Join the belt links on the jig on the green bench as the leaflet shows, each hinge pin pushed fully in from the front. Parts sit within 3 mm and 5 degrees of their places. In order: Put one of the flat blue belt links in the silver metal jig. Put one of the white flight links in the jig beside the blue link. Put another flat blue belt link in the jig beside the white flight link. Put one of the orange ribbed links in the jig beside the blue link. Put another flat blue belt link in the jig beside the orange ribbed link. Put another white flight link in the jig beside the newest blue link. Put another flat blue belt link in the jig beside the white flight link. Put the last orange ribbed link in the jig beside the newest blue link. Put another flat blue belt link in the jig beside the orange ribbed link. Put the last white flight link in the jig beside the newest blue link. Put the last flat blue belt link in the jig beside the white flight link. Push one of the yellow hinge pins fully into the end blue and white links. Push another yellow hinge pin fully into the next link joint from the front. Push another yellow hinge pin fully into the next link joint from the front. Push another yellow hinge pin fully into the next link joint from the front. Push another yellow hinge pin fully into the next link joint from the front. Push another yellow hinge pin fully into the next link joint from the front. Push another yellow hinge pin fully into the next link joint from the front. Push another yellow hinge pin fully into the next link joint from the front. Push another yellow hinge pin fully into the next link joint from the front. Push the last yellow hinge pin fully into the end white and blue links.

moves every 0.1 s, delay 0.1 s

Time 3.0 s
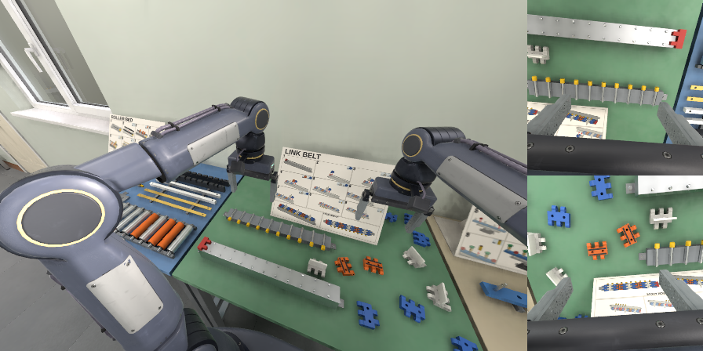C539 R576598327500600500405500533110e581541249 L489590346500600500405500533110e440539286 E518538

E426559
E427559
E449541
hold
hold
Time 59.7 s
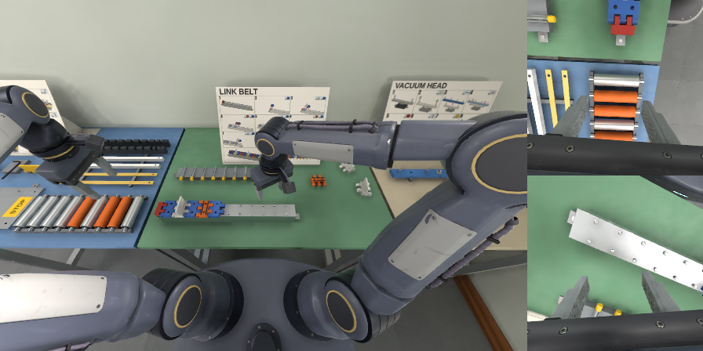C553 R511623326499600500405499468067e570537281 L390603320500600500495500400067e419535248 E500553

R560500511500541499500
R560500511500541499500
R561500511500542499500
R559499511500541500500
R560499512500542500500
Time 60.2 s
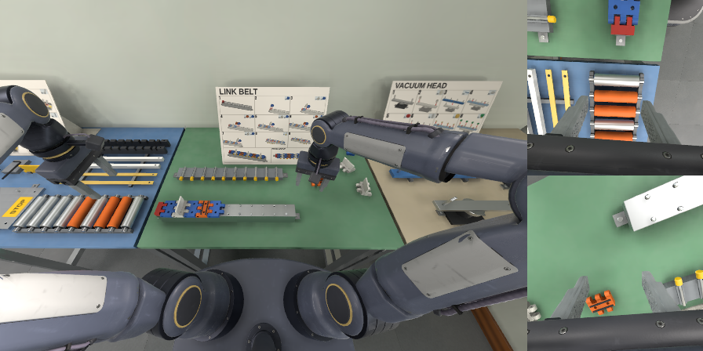C553 R543623333499600500410499544067e577535268 L390603320500600500495500400067e419535248 E500553

R561499512500542499500
R559500511500540499500
R559500511500541499500
R558501511500541500500
R558504512500541500500
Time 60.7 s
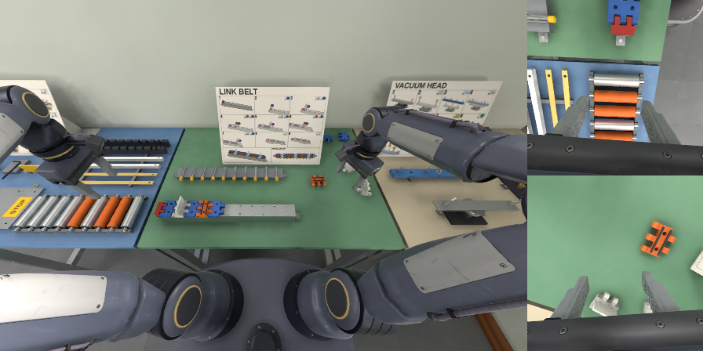C553 R576624339499600500468500595067e579536267 L390603320500600500495500400067e418535248 E500553

R555511511500538499500
R547520509500532499500
R533524506501523499500e509508516
R516522502501511499500
R504516500
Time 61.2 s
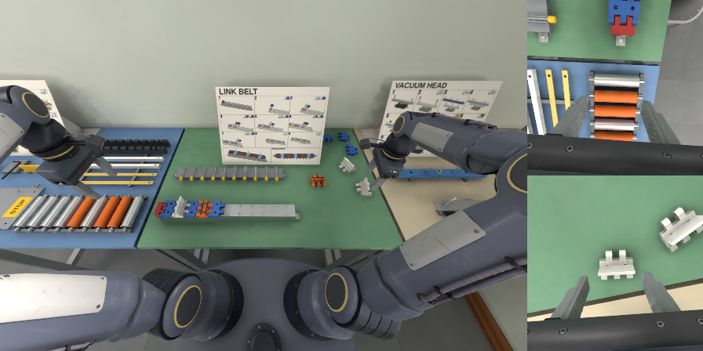C553 R597633343500600500519500598067e583539275 L390603320500600500495500400067e418535247 E500553

R499507500
hold
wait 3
R499499499
hold
R499499500
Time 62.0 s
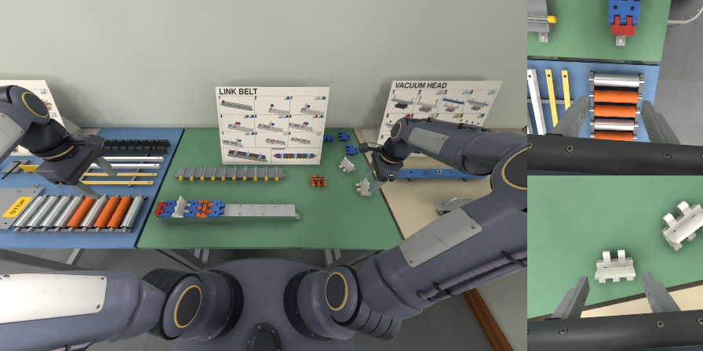C553 R597635343500600500518500598067e583540276 L390603320500600500495500400067e418535247 E500553

hold
hold
hold
R500501499
R500503499
R500505499
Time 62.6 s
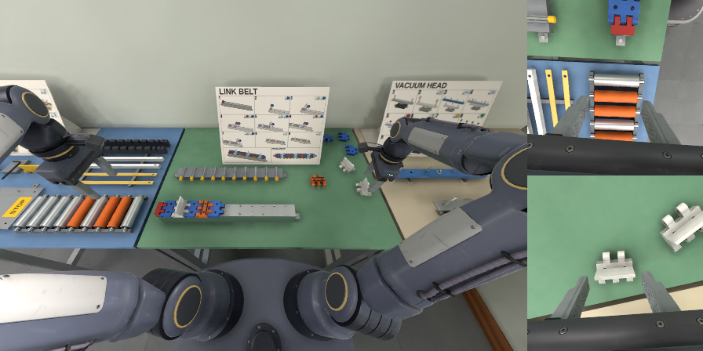C553 R596636344500600500518500598067e583540276 L390603320500600500495500400067e418535247 E500553

R500505499
R500505499
R500506499
R500506499
R500506499
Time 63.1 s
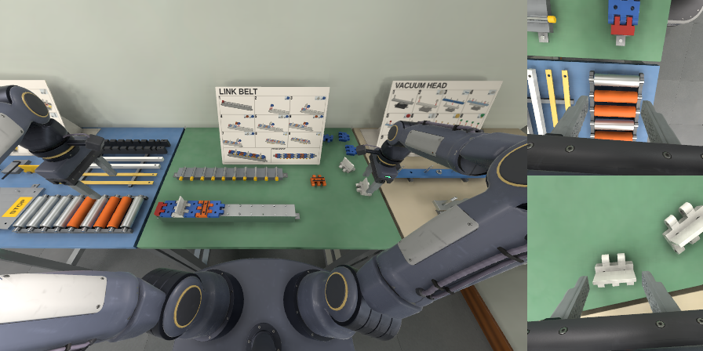C553 R596639344500600500518500598067e583540278 L390603320500600500495500400067e418535247 E500553

R500505499
R500505499
R500505499
R500505499
R499505499
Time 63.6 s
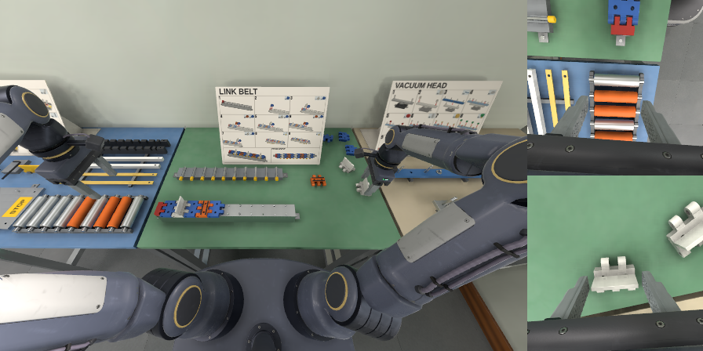C553 R596642344500600500518500598067e584541279 L390603320500600500495500400067e418535247 E500553

R499505499
R500505499
R500506499
R500506500
R500505500
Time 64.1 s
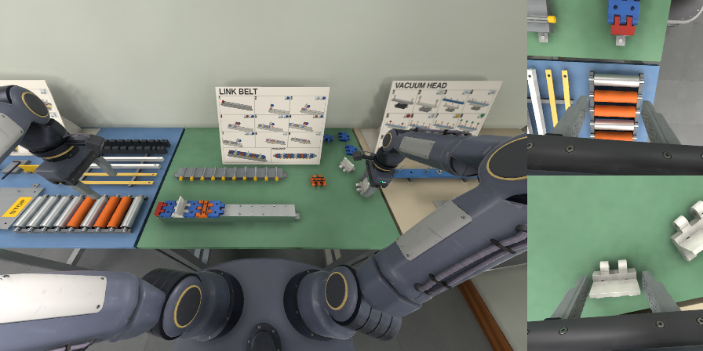C553 R596645344500600500518500598067e584542281 L390603320500600500495500400067e418535247 E500553

R500503499
R500501499
hold
R500499499500500500477
hold
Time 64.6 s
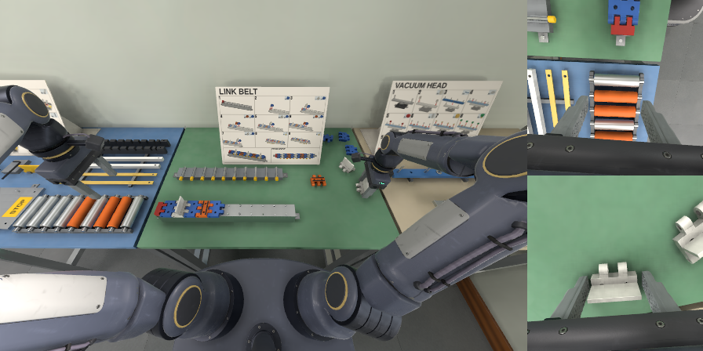C553 R596647344500600500518500598067e584542281 L390603320500600500495500400067e418535247 E500553

hold
hold
R500500500
hold
hold
hold
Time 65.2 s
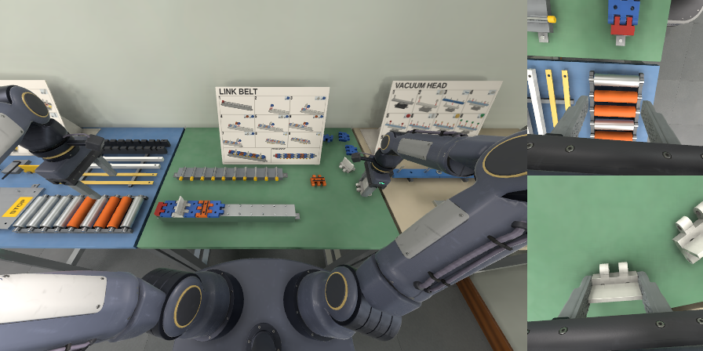C553 R596647344500600500518500598055e584542282 L390603320500600500495500400067e418535247 E500553

hold
R500490499
R498479498500499500500
R491466497500493500500
R480459495500485500500
R466463491500474500500
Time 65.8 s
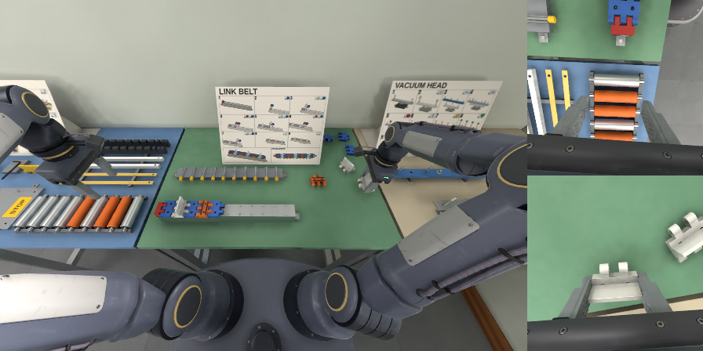C553 R592634343500600500507500600055e582539274 L390603320500600500495500400067e418535247 E500553

R454473488500465500500
R446483487500459500500
R445492487499459501500
R444497487499457501500
R444499486500457501500
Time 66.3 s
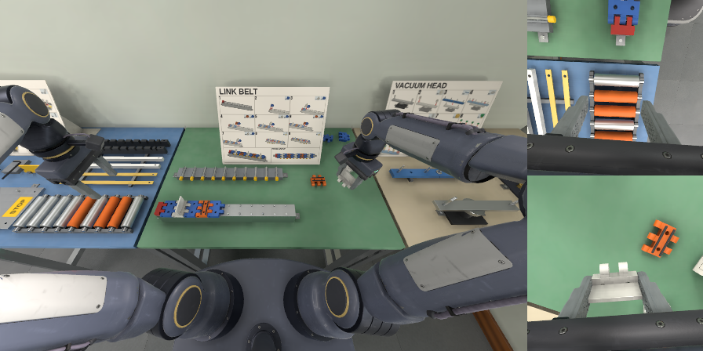C553 R564626337500600500438500578055e579536267 L390603320500600500495500400067e418535248 E500553

R445500486500458500500
R444500487500458500500
R443500487500457501500
R445499487500458501500
R444499486500458500500
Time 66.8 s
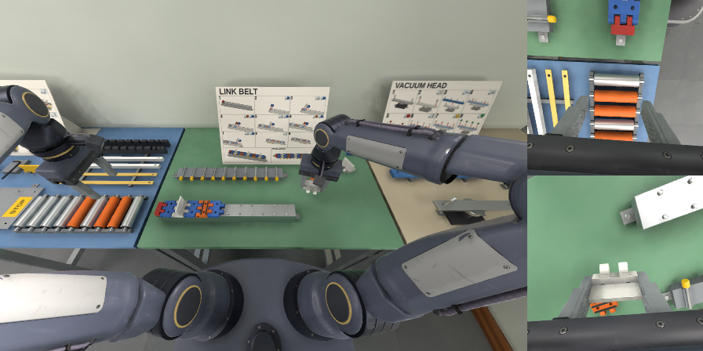C553 R533626330500600501400500510055e576536272 L390603320500600500495500400067e419535248 E500553

R445499486500459500500
R445500487500458501500
R445500487500458501500e483507532
R444499487500457500500
R445499486500458500500
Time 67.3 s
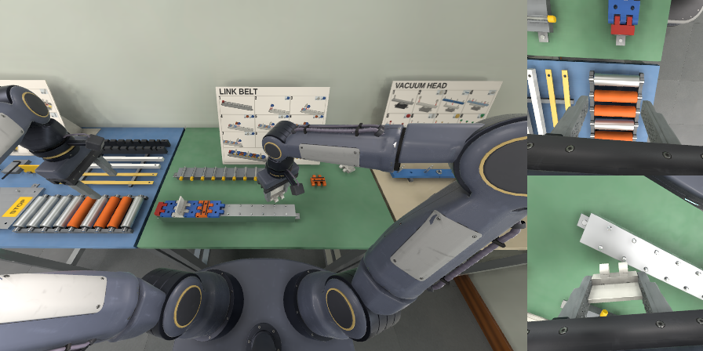C553 R503626324500600500424500435055e567539288 L390603320500600500495500400067e419535247 E500553

R445500486500459501500
R445500486500458501500
R449501487500461500500
R455503489500466500500
R470507492500476501500
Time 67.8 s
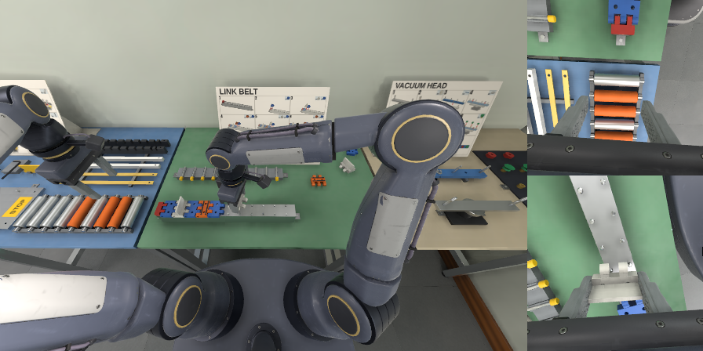C553 R475627317500600500487500401055e548545303 L390603320500600500495500400067e419535247 E500553

R484509495500487501500
R494506498500495501500
hold
hold
hold
hold
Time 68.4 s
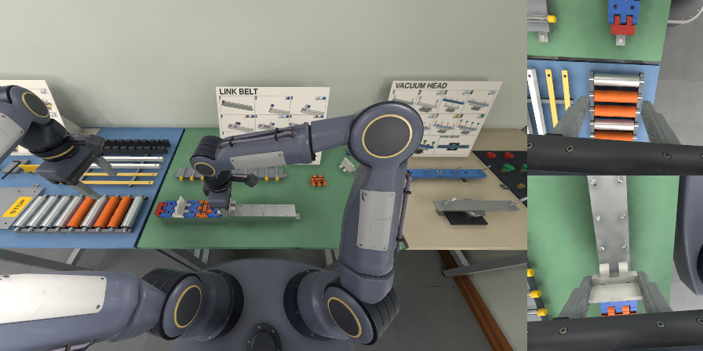C553 R470629316499600500499500400055e545547305 L390603320500600500495500400067e419535247 E500553

hold
R502500498
hold
R502499499
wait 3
R501501499500499500500
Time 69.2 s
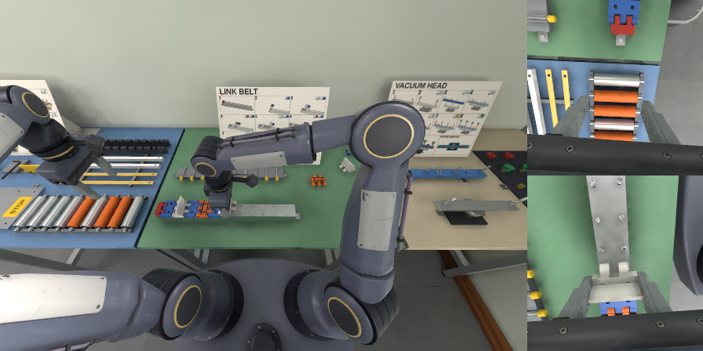C553 R471629316499600500499500400055e545547305 L390603320500600500495500400067e419535247 E500553

R501503498
R501504499500499500500
R501504499
R501504499
R501504499
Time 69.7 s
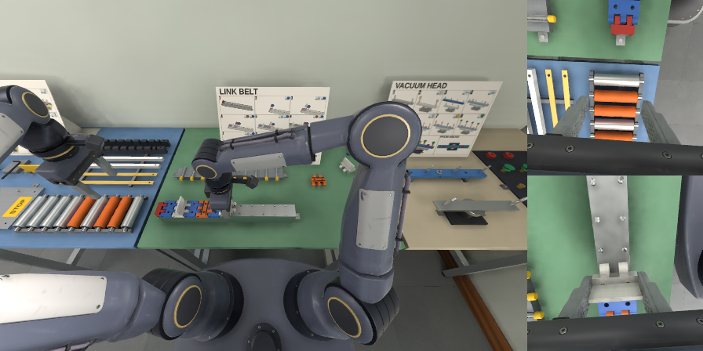C553 R471632316500600500500500400055e545548306 L390603320500600500495500400067e419535247 E500553

R501504499
R501504499
R501504499
R501503499
R501502499
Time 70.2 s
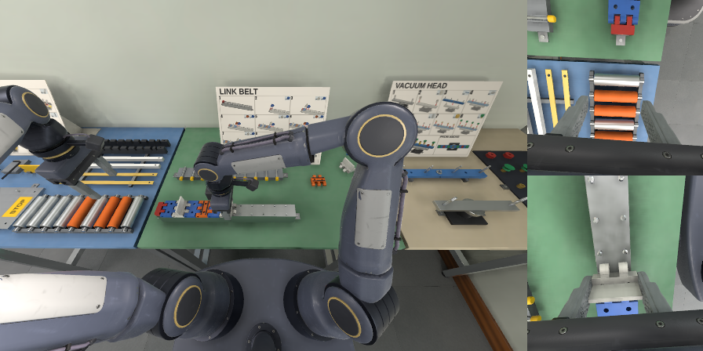C553 R471634316500600500500500400055e544548307 L390603320500600500495500400067e419535247 E500553

hold
hold
R501500499500500500512
hold
hold
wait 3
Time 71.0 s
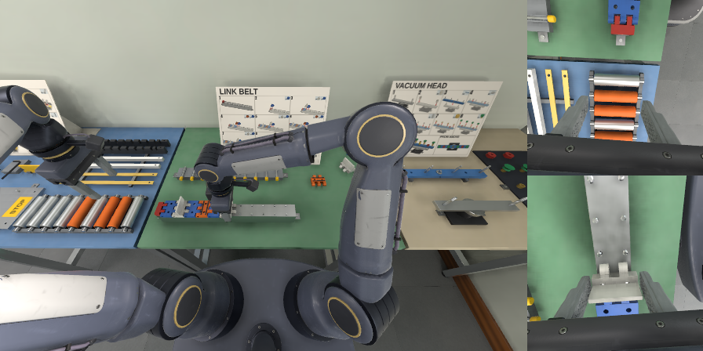C553 R471634316500600500500500400067e544548307 L390603320500600500495500400067e419535247 E500553

R501494499
R501485499
R503471501
R507458503e513492491
R519457510
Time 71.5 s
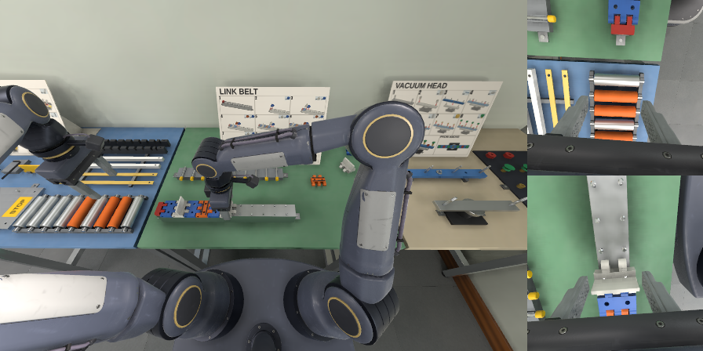C553 R472626316499600500500500400067e548546304 L390603320500600500495500400067e419535247 E500553

R533466519500501500500
R543480525500502500500
R549491529500502499500
R552498530500502499500
R551500530500502500500
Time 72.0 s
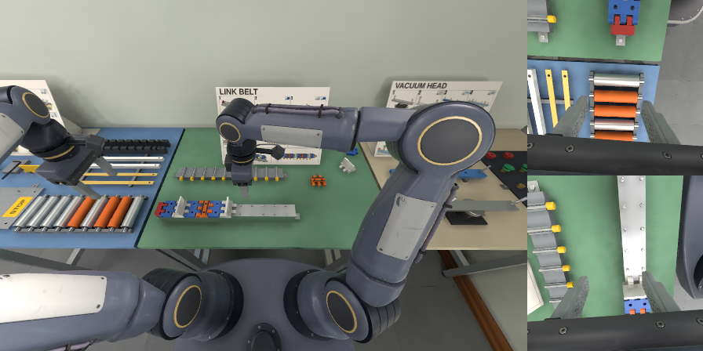C553 R492613329500600500498500400067e564543297 L390603320500600500495500400067e419535248 E500553

R551500530501502500500
R551499530501502499500
R551499529500502499500
R551499530500502500500e520505496
R551500530500502500500
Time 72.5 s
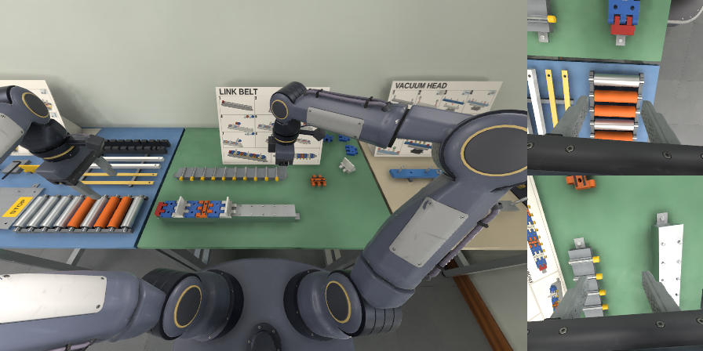C553 R519613345500600500494500400067e577544292 L390603320500600500495500400067e419535247 E500553

R551500531500502500500
R551499530500502499500
R551500530501502499500
R550500530501502500500
R552500531500502500500
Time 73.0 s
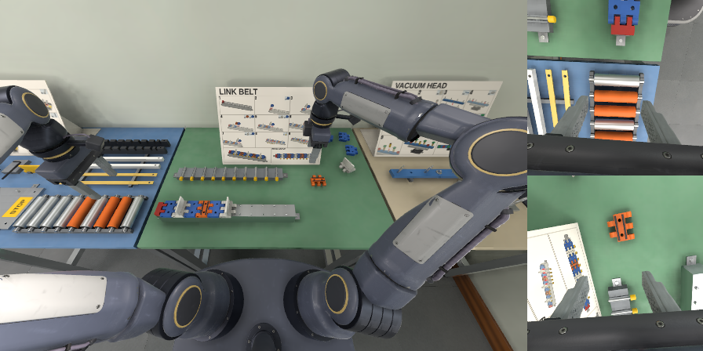C553 R546613362500600500491500400067e584548293 L390603320500600500495500400067e419535247 E500553

R551499531500502499500
R551500530501502499500
R550500529501502500500
R551500530500502500500
R549504530500502499500
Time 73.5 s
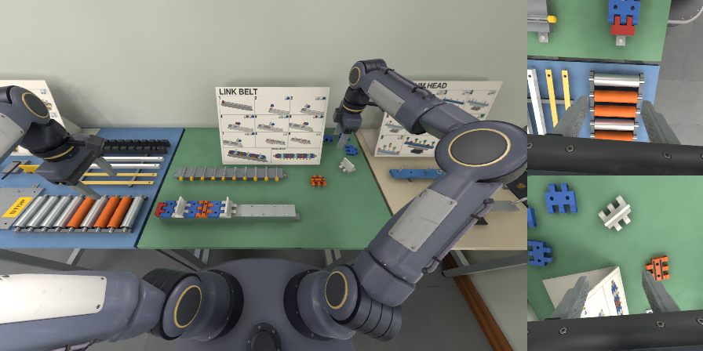C553 R574613379499600500487500401067e588557303 L390603320500600500495500400067e418535247 E500553

R549510530501502499500
R545521527
R538533523500501500500
R528543517e506535519
R516547510501501499500e511526510
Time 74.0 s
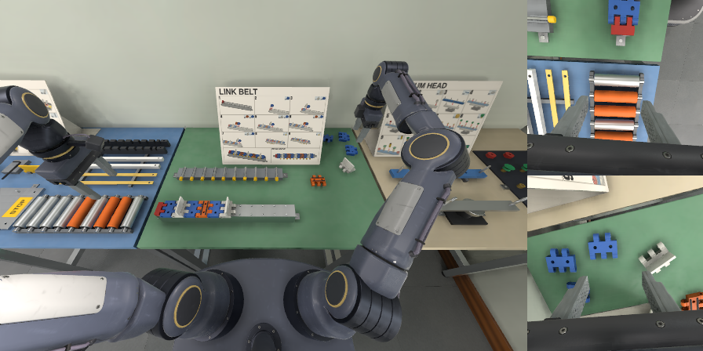C553 R598625393499600499484499401067e589575316 L390603320500600500495500400067e418535247 E500553

R508541504e510516503
R502529501
R500517500
R499506500
hold
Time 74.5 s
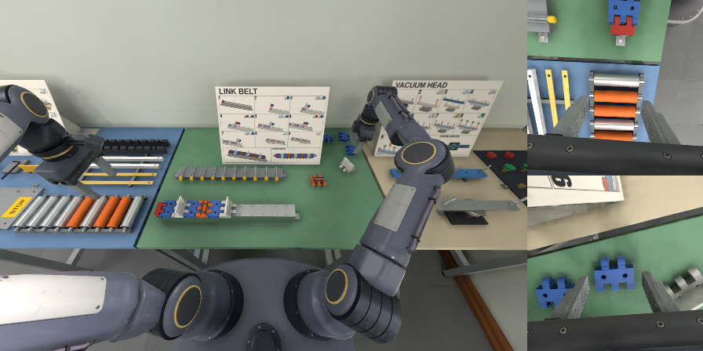C553 R601641395500600500484500401067e593579317 L390603319500600500495500400067e418535247 E500553

hold
hold
hold
R499499499
hold
R499499499
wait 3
R500500499
R500503499
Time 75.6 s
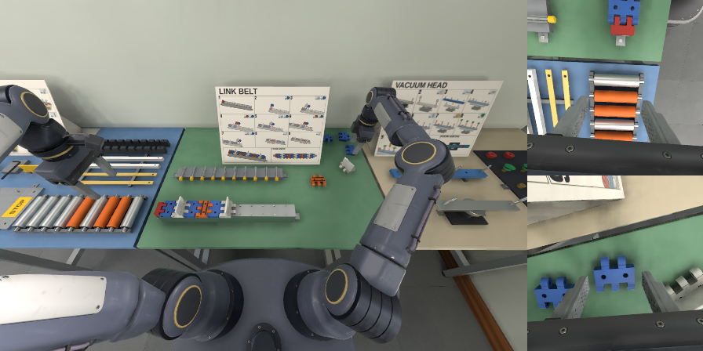C553 R601641395500600500484500401067e592579317 L390603320500600500495500400067e418535247 E500553

R500505500
R500505500
R500505499
R500505499
R500505499
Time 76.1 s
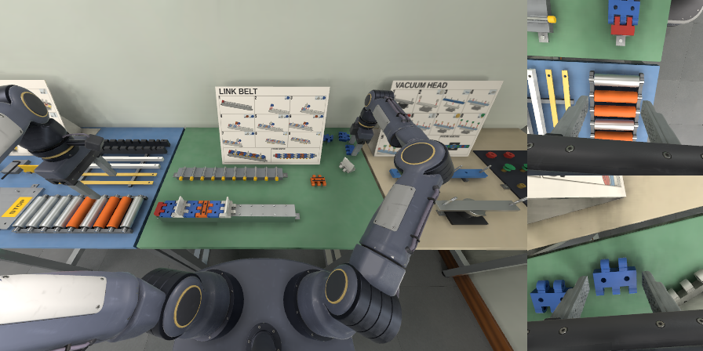C553 R601644395500600500484500401067e593580317 L390603320500600500495500400067e418535247 E500553

R500505500
R500505499
hold
R500500499
R500499499500500500477
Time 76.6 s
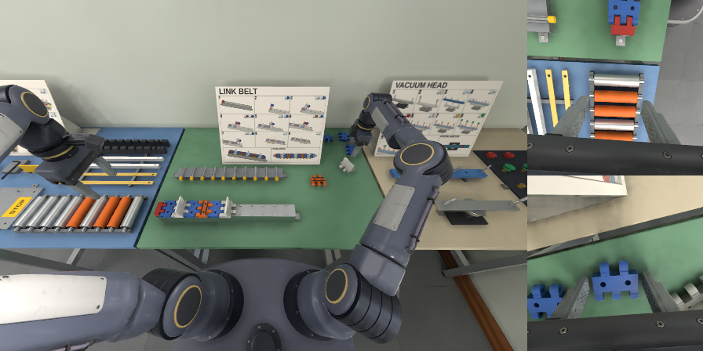C553 R601646395500600500484500401067e593581317 L390603320500600500495500400067e418535247 E500553

hold
hold
hold
hold
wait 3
R500489499
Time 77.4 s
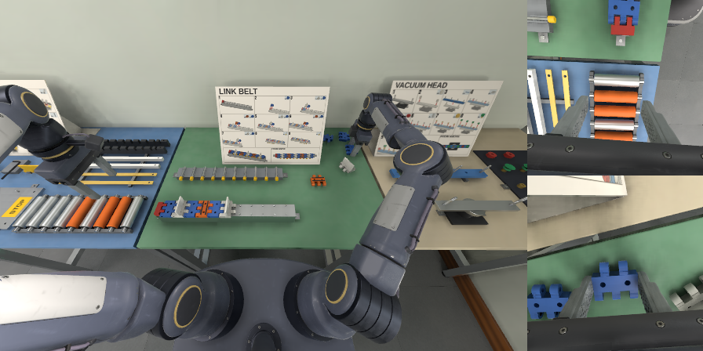C553 R601646395500600500484500401055e593581317 L390603320500600500495500400067e418535247 E500553

R499478499
R493464495
R485456489
R473457481500499500500
R462468474
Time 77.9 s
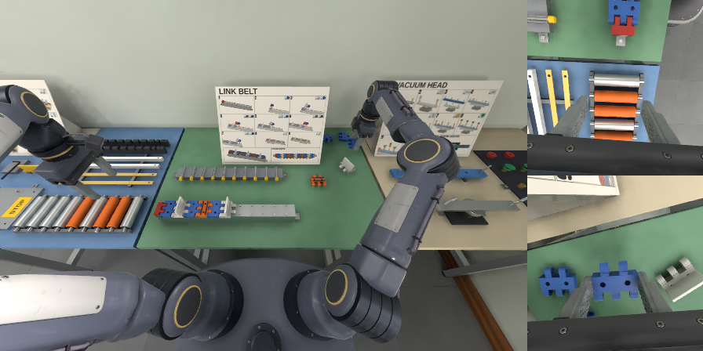C553 R596630392500600501484501401055e591570312 L390603319500600500495500400067e418535247 E500553

R454479469500498501500
R452489466
R451496466499498500500e498477478
R449498466499498500500
R450499466500498501500
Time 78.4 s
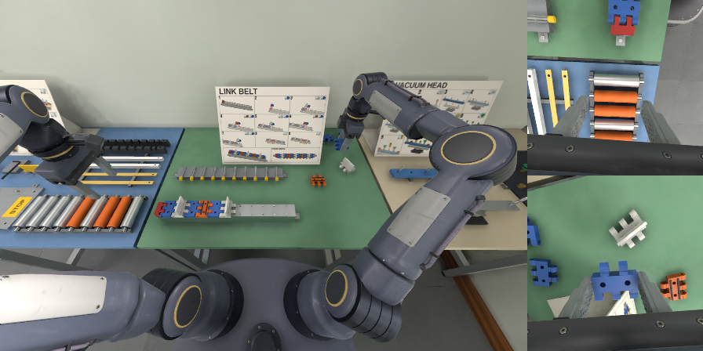C553 R571623376501600500487500401055e589555299 L390603320500600500495500400067e418535247 E500553

R450499466500498501500
R450499465
R450499466499498500500
R449499466
R450499466500498501500
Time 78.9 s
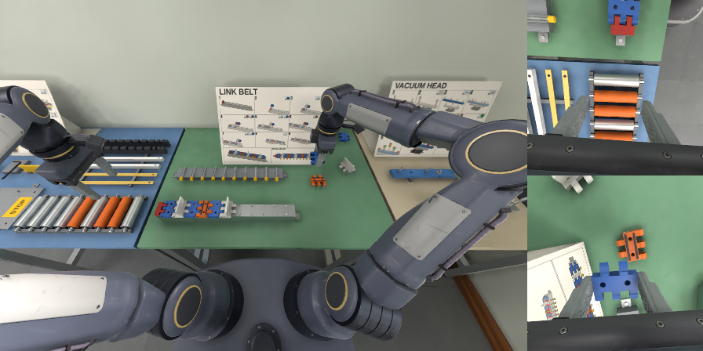C553 R544623358501600500490500400055e583547293 L390603320500600500495500400067e418535247 E500553

R450499465500498501500
R450499465500498501500
R450499466500498500500e485498506
R450499466500498500500
R452500467500498500500
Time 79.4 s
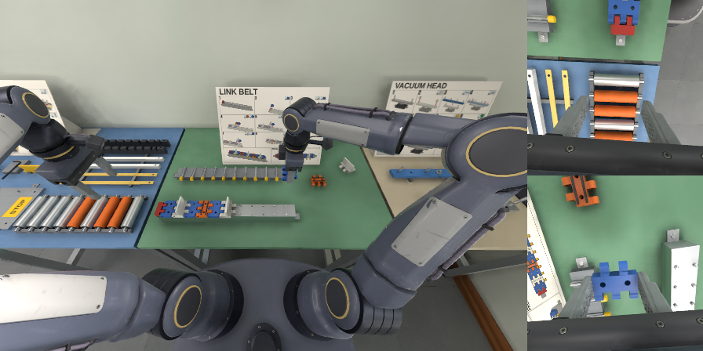C553 R517623340501600501494501400055e575544294 L390603320500600500495500400067e419535247 E500553

R450500466500498501500
R451500466500498501500
R451501466500498501500
R455504469500498500500
R461507473500498500500
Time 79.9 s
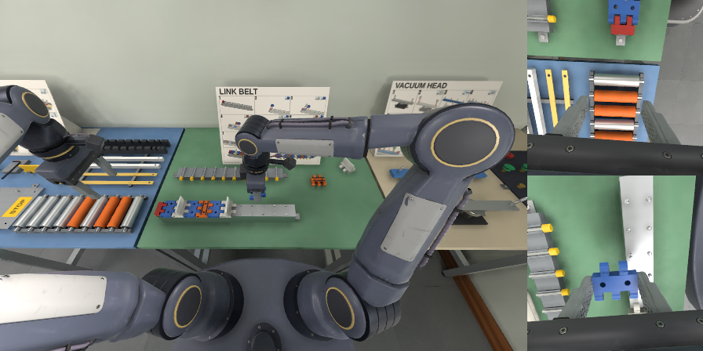C553 R489624322500600501497501400055e559544300 L390603320500600500495500400067e419535247 E500553

R474511482
R488513491
R497509496
R500503498
hold
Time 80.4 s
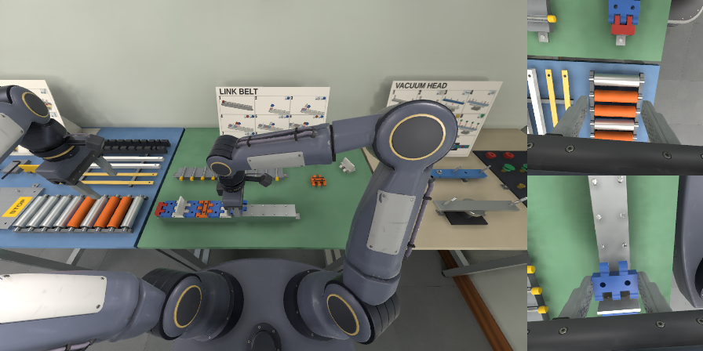C553 R479629316500600500499500400055e552545303 L390603320500600500495500400067e419535247 E500553

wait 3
R502499499
hold
R502500499
hold
hold
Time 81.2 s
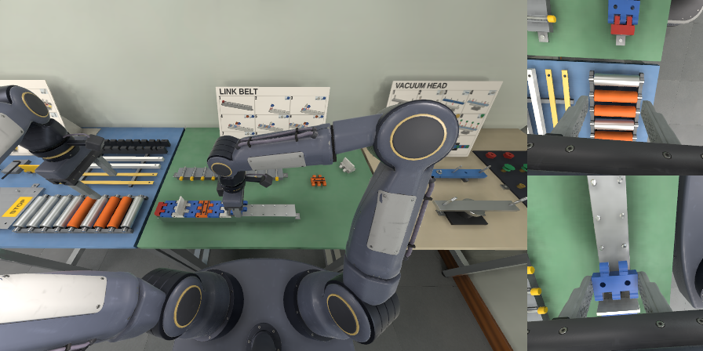C553 R480629316500600501499501400055e553545302 L390603320500600500495500400067e419535247 E500553

hold
R501500499
R501502499500499500500
R501504499
R500505499
R500504499
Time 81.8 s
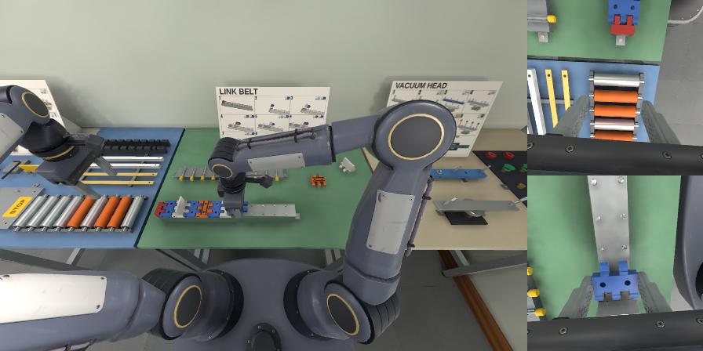C553 R480631316500600500500500400055e552546303 L390603320500600500495500400067e419535247 E500553

R501504499
R501504499
R501504499
R501504499
R501504499
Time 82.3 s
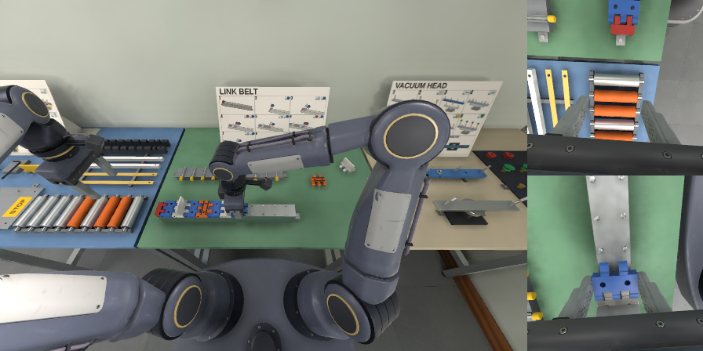C553 R480633316500600500500500400055e552546304 L390603320500600500495500400067e419535247 E500553

R501503499
R501501499
hold
hold
R501500499500500500512
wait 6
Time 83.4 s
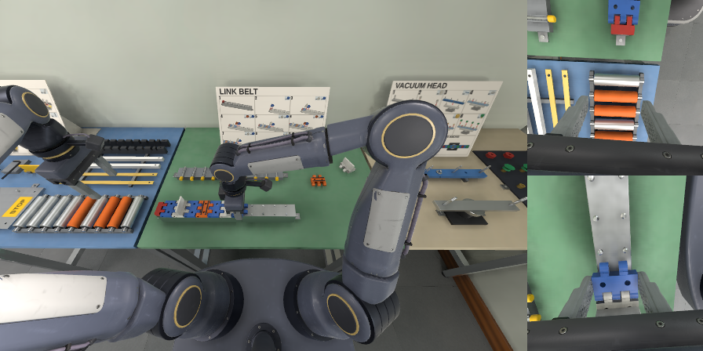C553 R480634316500600500500500400055e551546304 L390603320500600500495500400067e419535247 E500553

hold
hold
hold
R501494499
R502485500500501500500
R513479505500507499500e513495493
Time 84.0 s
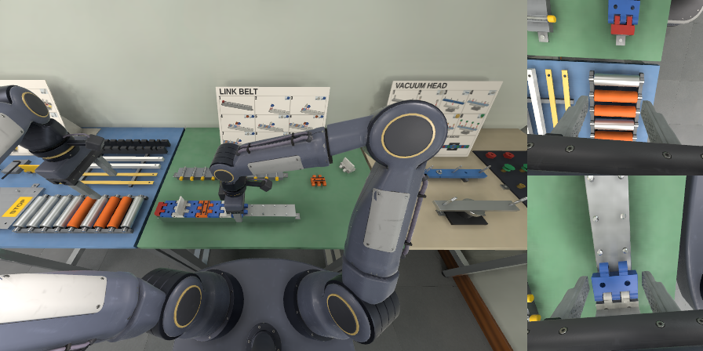C553 R480633316500600500499500400067e552546303 L390603320500600500495500400067e419535247 E500553

R531480515500517497500
R545487523499526495500
R553494526498530494500
R555498526498532494500
R556499526497533494500
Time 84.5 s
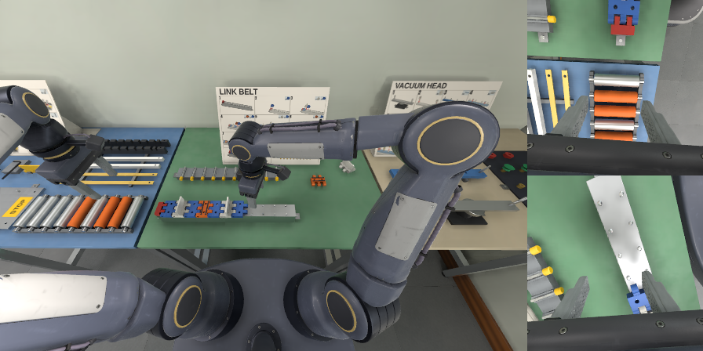C553 R500626326507600497460500408067e564542296 L390603320500600500495500400067e419535247 E500553

R555499526496532494500
R554500526496532495500
R554500526495532495500
R555500526494533496500
R552503525495531497500
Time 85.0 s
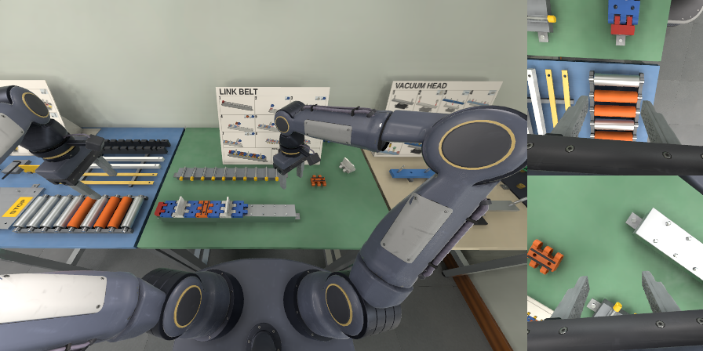C553 R529626341510598482415499448067e572544295 L390603320500600500495500400067e419535247 E500553

R552508525495531497500e514513512
R546517522495528498500
R536527517495522499500
R524531512497515499500
R510526505
